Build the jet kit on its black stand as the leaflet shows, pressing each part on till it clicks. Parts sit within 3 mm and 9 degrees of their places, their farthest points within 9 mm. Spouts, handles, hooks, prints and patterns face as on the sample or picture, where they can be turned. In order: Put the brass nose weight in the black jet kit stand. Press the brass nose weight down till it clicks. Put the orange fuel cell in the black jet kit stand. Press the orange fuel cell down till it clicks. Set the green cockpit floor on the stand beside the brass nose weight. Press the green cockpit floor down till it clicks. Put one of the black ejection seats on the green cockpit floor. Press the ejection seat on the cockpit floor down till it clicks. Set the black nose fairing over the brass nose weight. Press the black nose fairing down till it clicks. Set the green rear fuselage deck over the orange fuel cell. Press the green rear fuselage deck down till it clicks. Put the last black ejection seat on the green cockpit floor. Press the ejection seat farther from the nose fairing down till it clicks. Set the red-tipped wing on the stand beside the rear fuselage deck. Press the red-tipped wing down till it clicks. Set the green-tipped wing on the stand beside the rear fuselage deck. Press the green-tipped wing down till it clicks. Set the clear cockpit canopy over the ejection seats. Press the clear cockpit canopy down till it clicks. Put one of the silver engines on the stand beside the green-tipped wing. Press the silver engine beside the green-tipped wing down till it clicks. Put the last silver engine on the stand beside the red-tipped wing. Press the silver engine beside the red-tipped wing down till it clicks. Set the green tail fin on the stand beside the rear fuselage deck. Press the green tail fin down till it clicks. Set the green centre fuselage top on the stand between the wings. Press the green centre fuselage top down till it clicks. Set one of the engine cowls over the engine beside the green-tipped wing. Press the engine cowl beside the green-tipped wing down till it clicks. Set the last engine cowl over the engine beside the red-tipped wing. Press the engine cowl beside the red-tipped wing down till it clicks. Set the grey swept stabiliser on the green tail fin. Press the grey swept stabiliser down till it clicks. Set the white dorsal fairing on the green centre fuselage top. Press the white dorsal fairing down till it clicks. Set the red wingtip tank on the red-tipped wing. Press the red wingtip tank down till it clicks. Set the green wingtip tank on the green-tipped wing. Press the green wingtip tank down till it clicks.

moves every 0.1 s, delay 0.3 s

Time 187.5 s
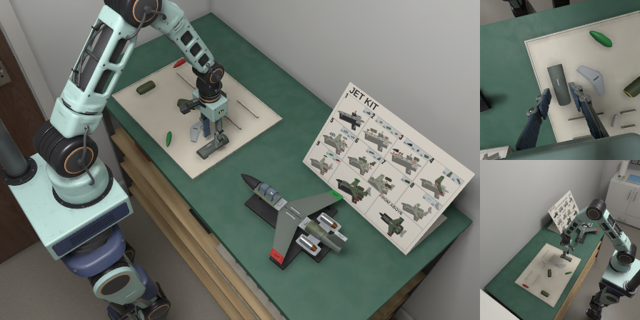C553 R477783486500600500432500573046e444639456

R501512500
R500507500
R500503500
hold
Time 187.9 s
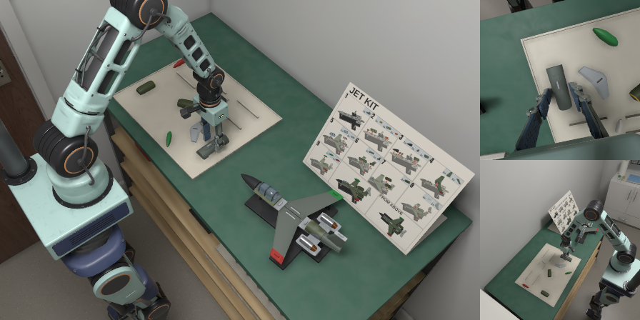C553 R477789486500600500432500573046e446643458

hold
R500500500500500500488
hold
hold
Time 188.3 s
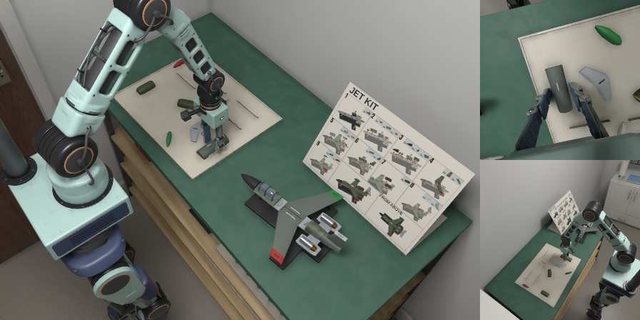C553 R477791487500600500432500573046e447644459

hold
R500499500
R500497500
R500494499
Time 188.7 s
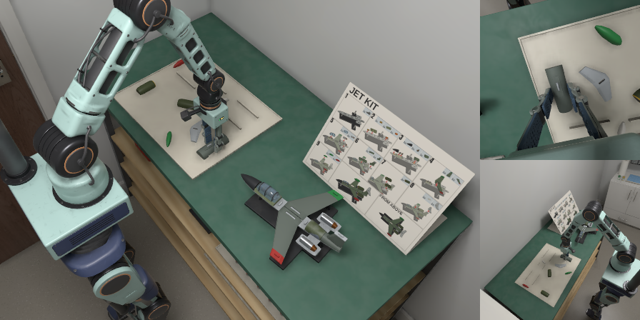C553 R477791487500600500432500573037e447644459

R501488499500501500500
R504481496500503500500
R513475485500508500500
R524470472500515500500
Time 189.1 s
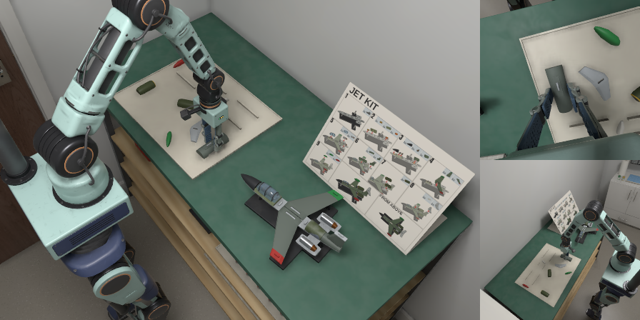C553 R477789486500600500432500574037e447643458

R533471460500521500500
R537476454500526500500
R540480453500530500500
R541482452499532500500
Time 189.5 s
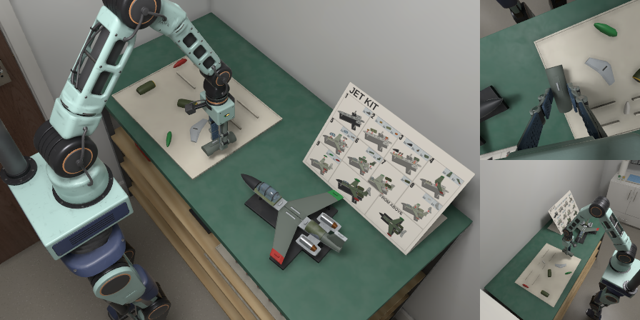C553 R484778478500600500445500584037e444637451

R541484452499533500500
R541486451500534500500
R540487451500533500500
R541488450499532500500
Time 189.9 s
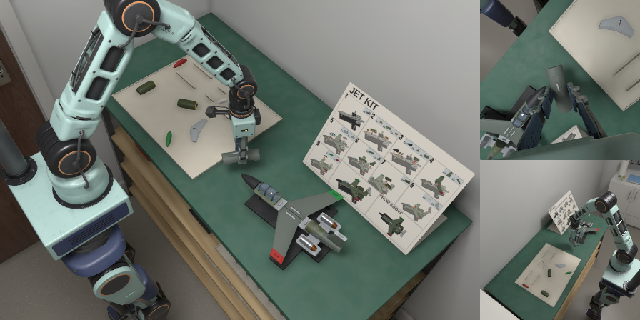C553 R501769457500600500488500599037e446633441

R542491451499531500500
R542495451499529499500
R538501455500523499500
R532507461500518499500
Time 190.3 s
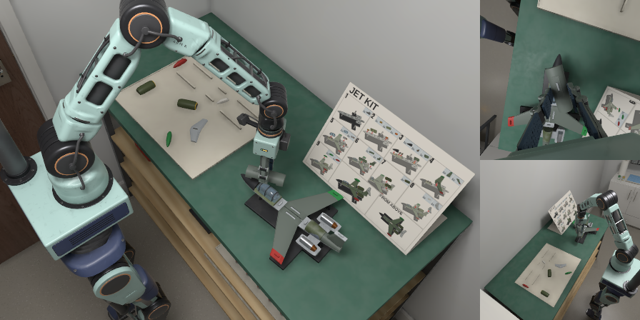C553 R519763436499600500537500593037e453635435

R521513475500511500500
R511515487499506499500
R503510497499503499500
hold
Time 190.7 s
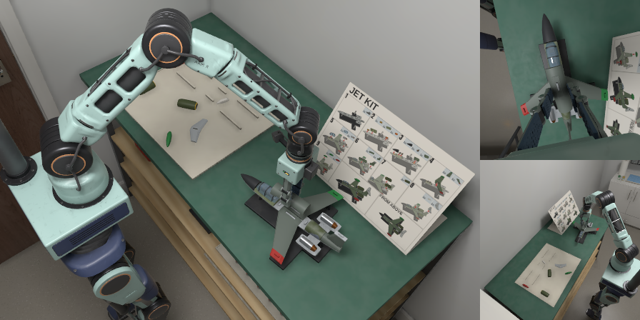C553 R534765417500600501565500576037e464643430

hold
hold
hold
R500503500
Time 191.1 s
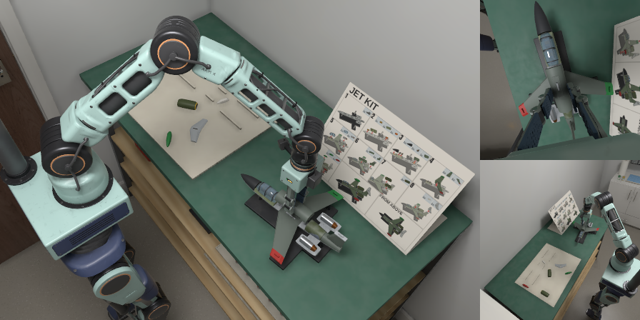C553 R536768416500600500568500573037e467647429

R500507500
R500512500
R500516500
R500515500
R500512500
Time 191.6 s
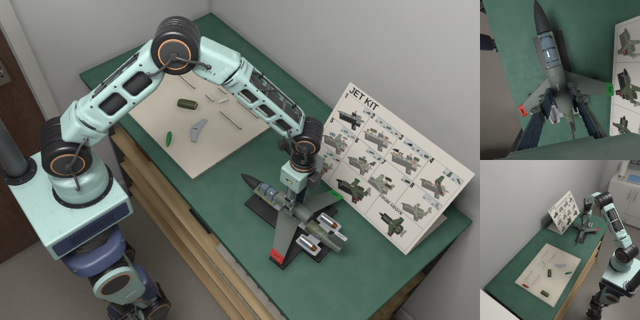C553 R536769416500600500568500573037e468648429

R500507500
R500504500
hold
hold
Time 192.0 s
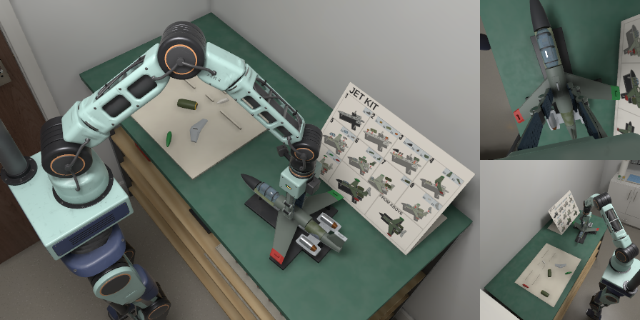C553 R536776416500600500568500573037e470651430

hold
R500500500500500500507
hold
hold
hold
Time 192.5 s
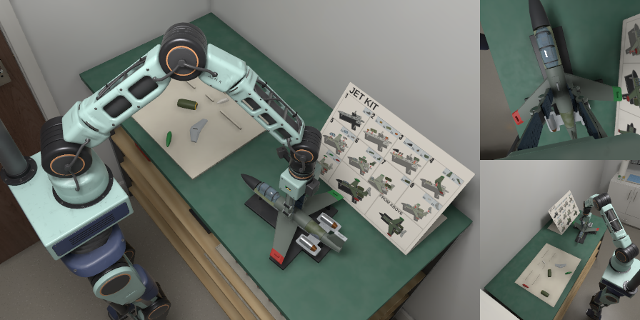C553 R536777416500600500568500573037e470651429

R500499500
R500497500
R500493500
R501489500500500499500
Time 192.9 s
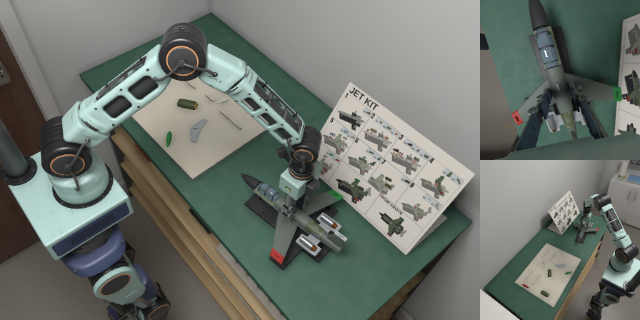C553 R536777416500600500568500573044e470651429

R503484500500500497500
R505480499501500495500
R505486499501500494500
R504500499500500496500
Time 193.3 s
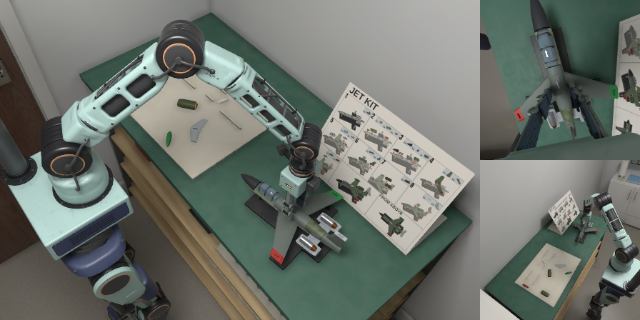C553 R536773416501600500568499573044e469649429

R502508500500500498500
hold
hold
hold
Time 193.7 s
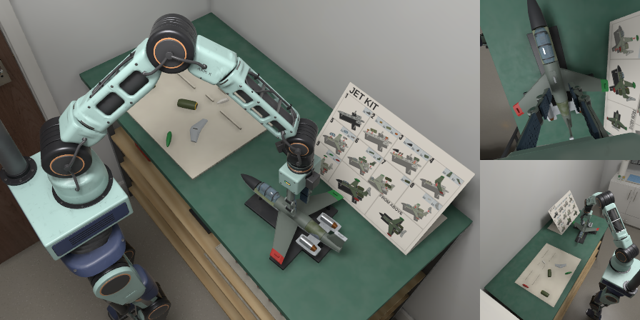C553 R538770415508600501568494573044e466645428

hold
hold
R500502500500500500460
R500503501500499500460
R500504501500499500460
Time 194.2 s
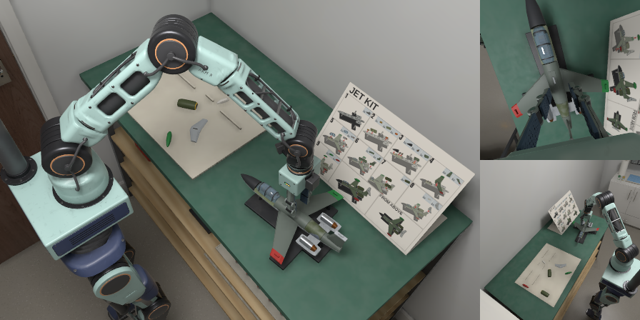C553 R538770415509600501568493573044e466646428

R500503500500500500468
R500503500
R500504500
R500507500
